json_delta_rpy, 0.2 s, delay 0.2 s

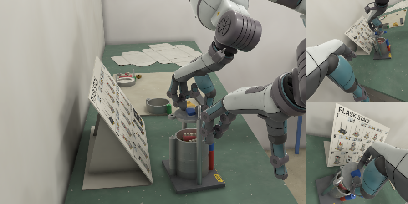R 606 145 196, 0 -2 -100, 79 -61 1, 13, tips 24 34 134, 26 79 136, 9 55 79. L 552 501 261, 3 -23 -97, -66 73 -19, 119, tips 22 14 152, 30 -130 154, 6 -130 154. Base. Camera 734 1163 620, -3 -93 -36, -100 4 -4

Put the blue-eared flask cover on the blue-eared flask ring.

{"right": {"position": {"x": -0.5, "y": -0.1, "z": -7.7}, "grip": 0.00}}
